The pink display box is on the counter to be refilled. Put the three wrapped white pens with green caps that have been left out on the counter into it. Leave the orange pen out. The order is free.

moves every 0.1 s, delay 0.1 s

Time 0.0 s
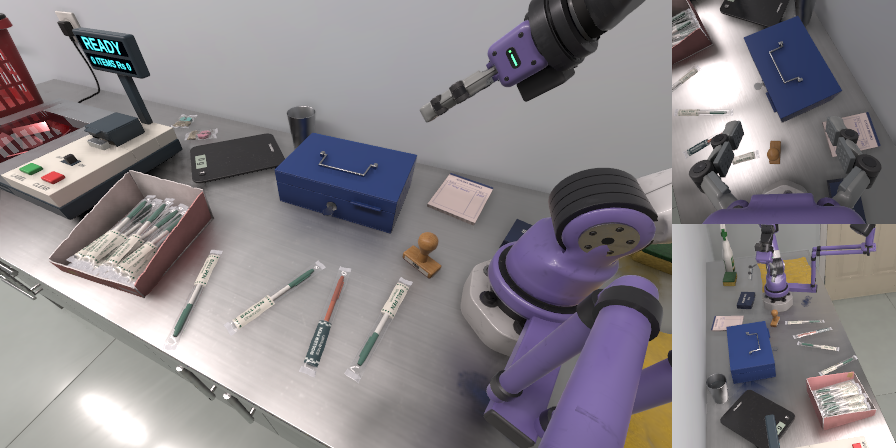C546 R535538338452572550571498570082

hold
R498505496499496497500
R494512490499490492500
R492517487499487488500
R492518485499486488500
R492517484499486488500
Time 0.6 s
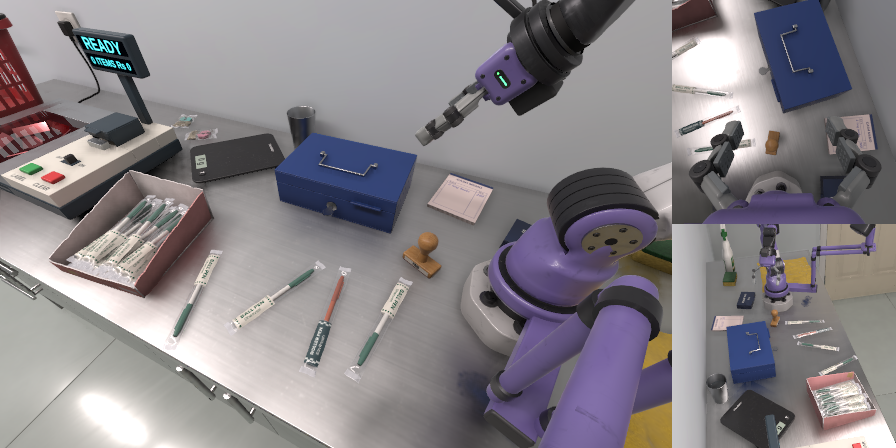C546 R532543334455579542559491580082

R492515484500486487460
R493515484501486487460
R494515484501486488460
R494514485501486488500
R494514485501486488500
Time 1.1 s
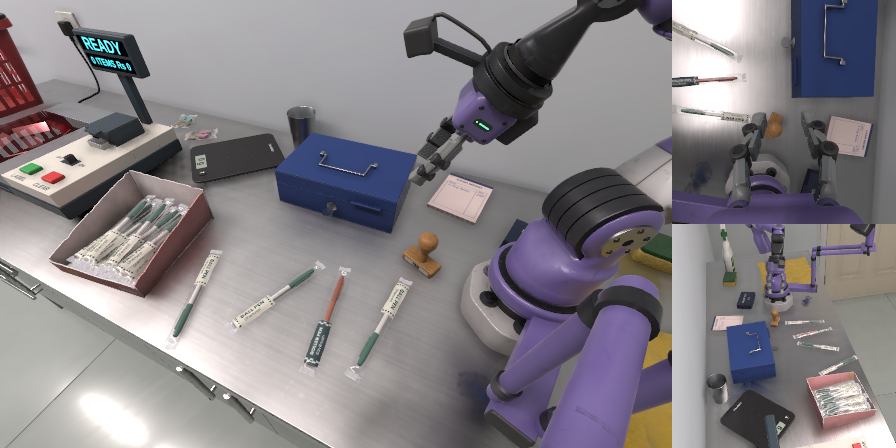C546 R528552325466588532532479592041

R495513485501485488500
R495513485502485488500
R495513485502486489500
R496513485501485489500
R496513485500485489500
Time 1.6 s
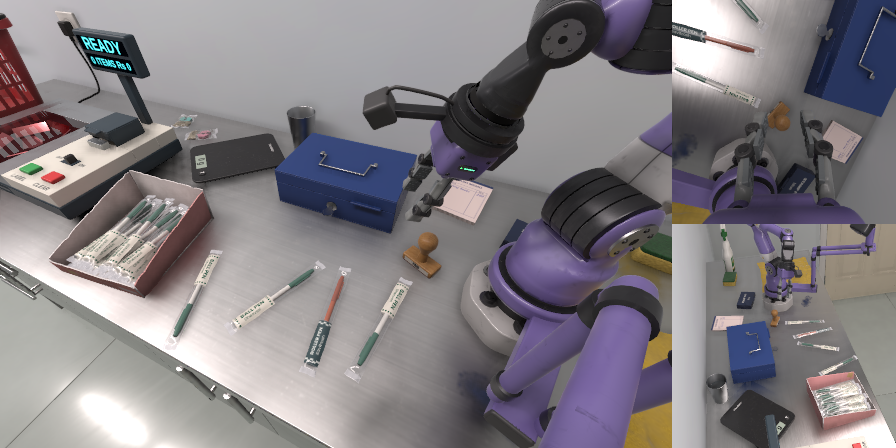C546 R525560317478593528500471596035

R495513486500485489500
R495513486500485490500
R495513486500485490500
R495514486499484490500
R495515487498484490500
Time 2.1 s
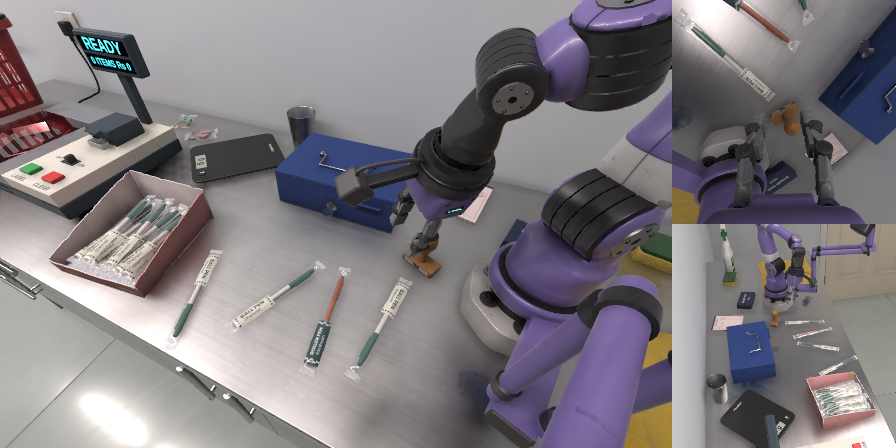C546 R523567309491596525466473590035

R495515487497484491500
R495515487497484491500
R495516487496484491500
R495517486495484491500
R495518487495484492500
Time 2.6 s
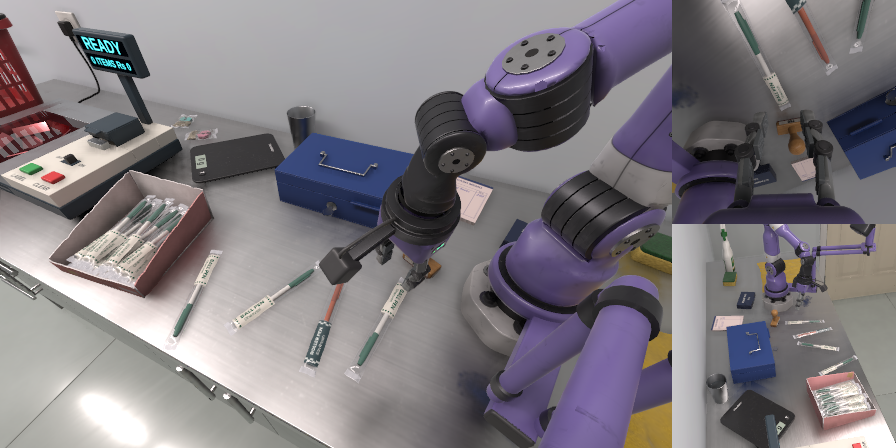C546 R520577301504598518434489574035

R494520488494484492500
R495522489493485492500
R496523490493486493500
R498517493495490495500
R499507498497496498500
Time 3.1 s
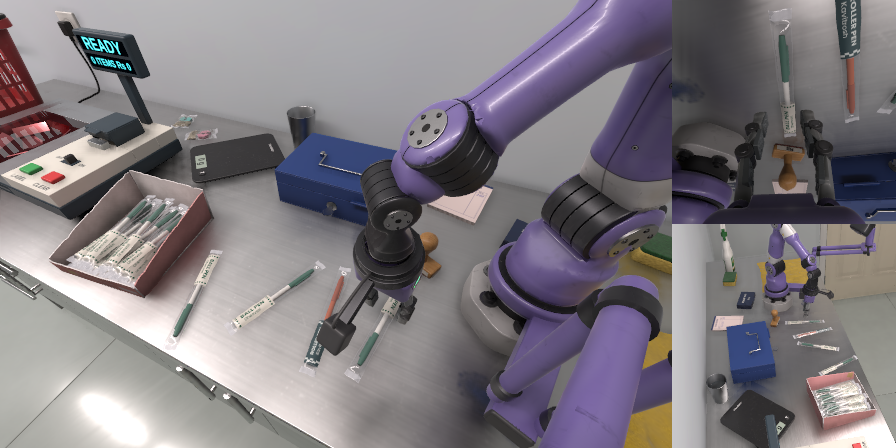C546 R517588295514598511417506555035

hold
hold
R500502500501500501500
R500512500504500506500
R499522500507500510500
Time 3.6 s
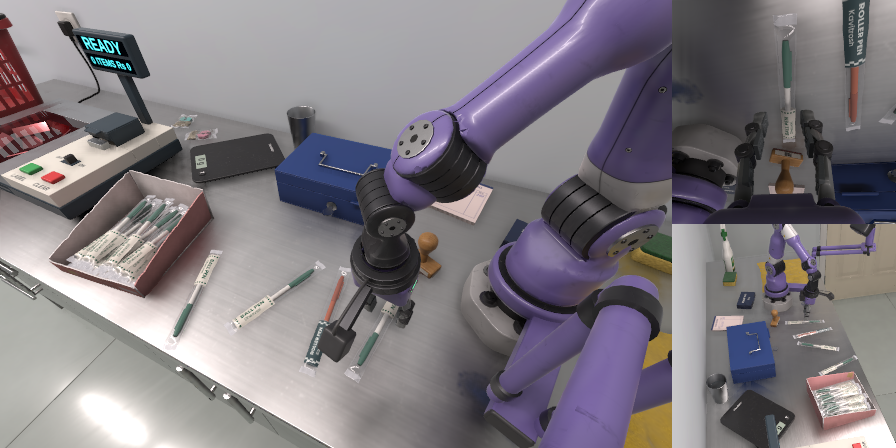C546 R517590295513599510416505553035

R499522500505500508500
R500517501502500504500
R501509501501500502500
R500502500
hold
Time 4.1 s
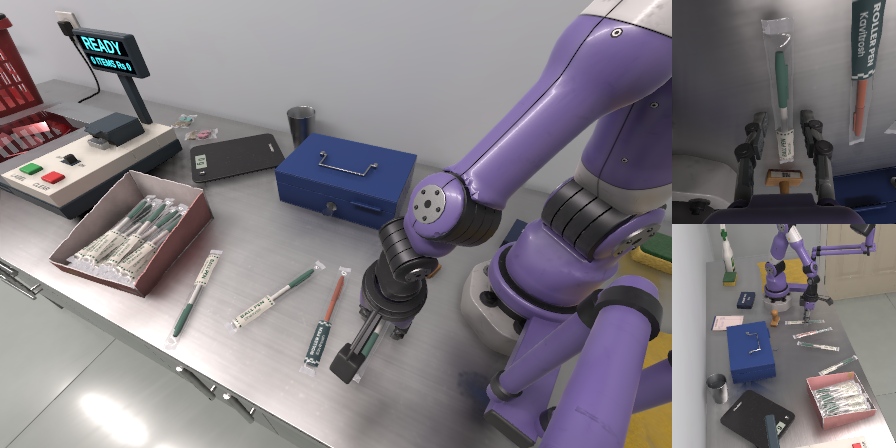C546 R517599295503599517416493553035

R500500500500500500484
hold
hold
hold
hold
R500501500
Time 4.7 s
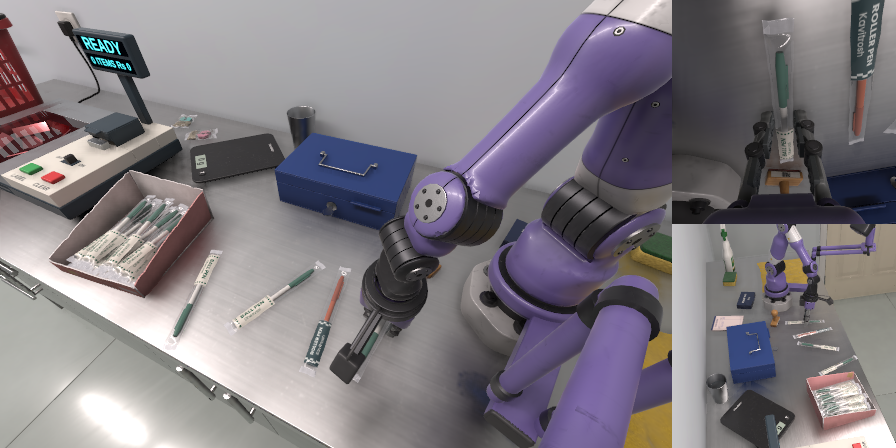C546 R517598295502599517416493553020

hold
hold
R493489502
R485477506
R472473511501498503500
R460474515501496505500
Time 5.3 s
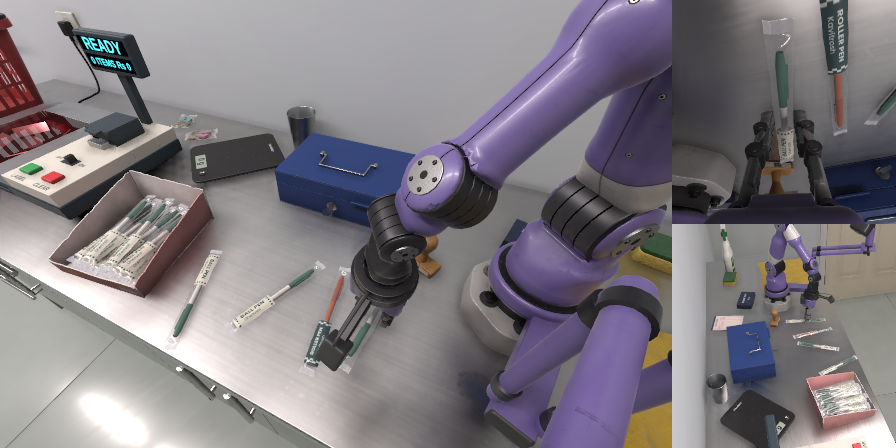C546 R510591298500598517415491552020

R454477517502495507500
R452481518502495509500
R450485519503494510500
R449487520504493511500
R448488520504493511500
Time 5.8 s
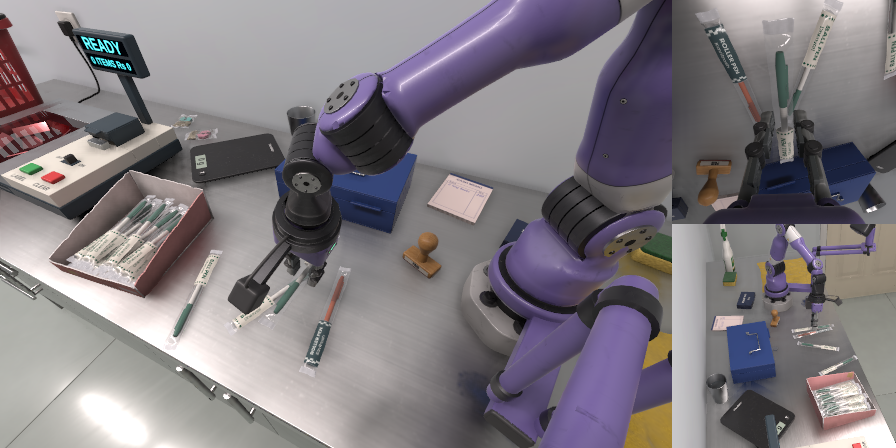C546 R486581307485597520413478544020

R448489520504493511500
R447491520504493512500
R448492520504493512500
R448493520505493512500
R447494520505493512500
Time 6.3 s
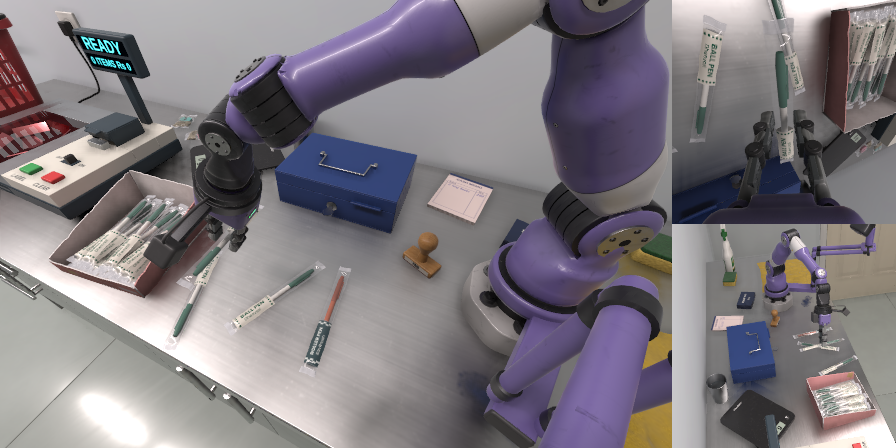C546 R458576317464590523414458530020

R447496520505493511500
R448497520505494510500
R450498518505495510500
R453500517505496509500
R463503513503497506500
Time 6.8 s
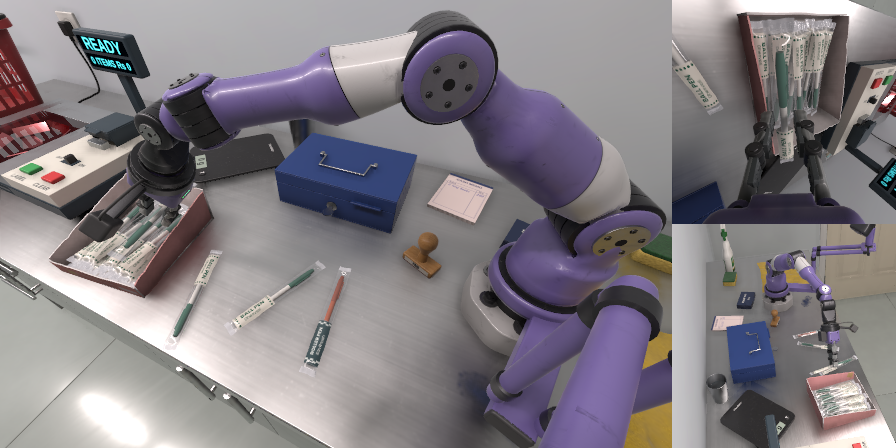C546 R427574329445579526422440516020

R474505510502498504500
R482505507
hold
hold
R499500500500499501500
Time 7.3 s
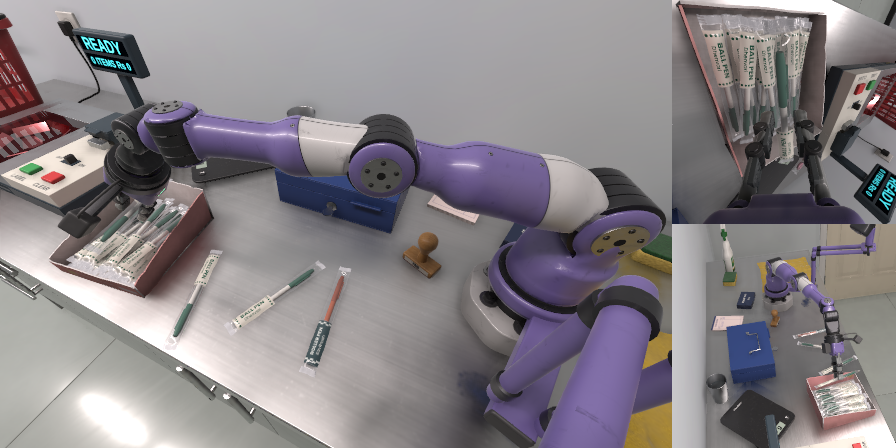C546 R420576332442577526423437514020

hold
hold
hold
R500511500
R500522500
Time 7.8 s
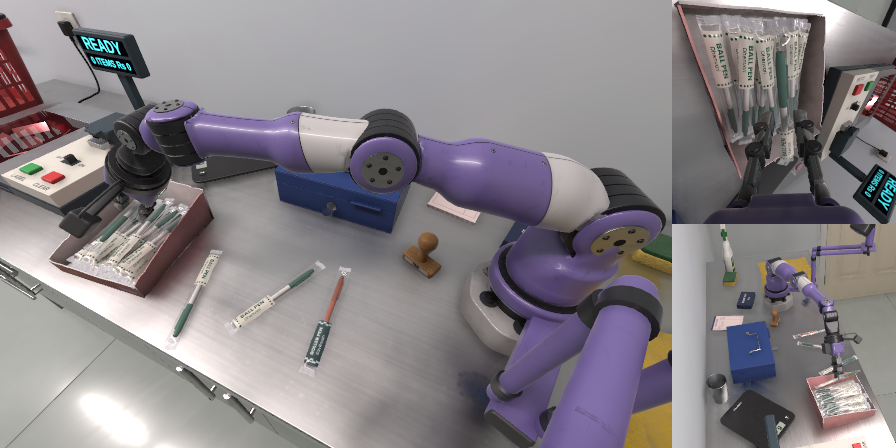C546 R420576332441576526424437513020

R500523500
R500519500
R500515500
R501512500500501500506
R501506500
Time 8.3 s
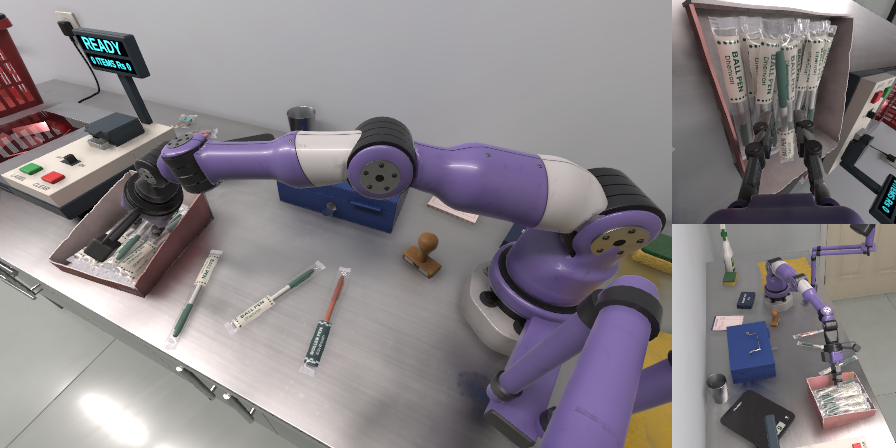C546 R420587332441577526424437513020

R500502500500500500500
hold
hold
hold
R504485497498498497500
R509473493495497494500
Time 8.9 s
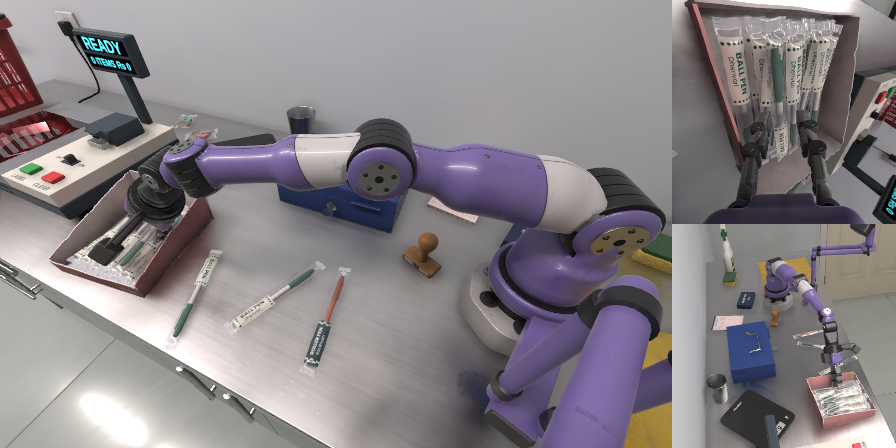C546 R420589332441577526424437514026

R516475488492495491500
R522483484490494489500
R524491482489493488500
R524498482488493488508
R525503483488493488500
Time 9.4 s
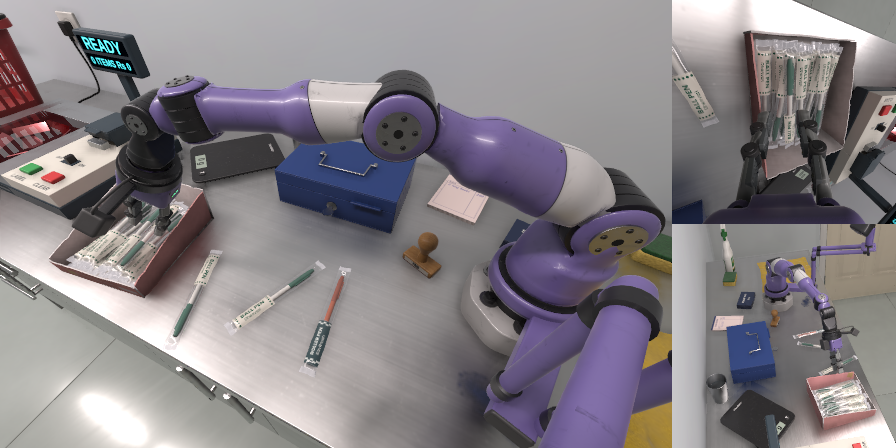C546 R430578324455589506412455514026

R525506482488492488500
R524511482487492488500
R523516483487493489500
R519520485490494491500
R514521489493495494500
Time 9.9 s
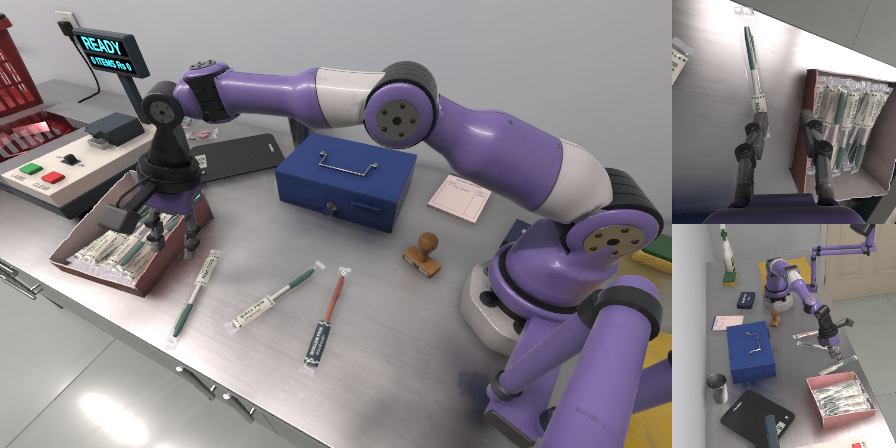C546 R442583315475595481403476509034

R508515494495498497500
hold
hold
hold
R500512499
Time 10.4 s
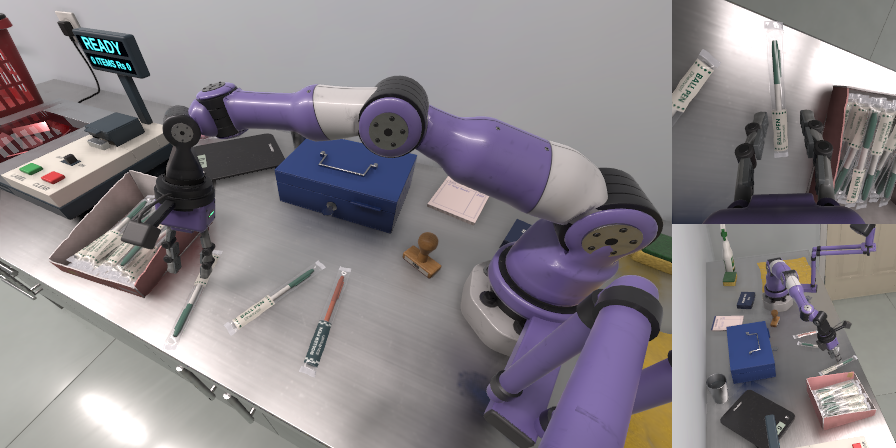C546 R445588313479595475402481507034

R500523498
R499523498
R499518499
R500509499
R500503499
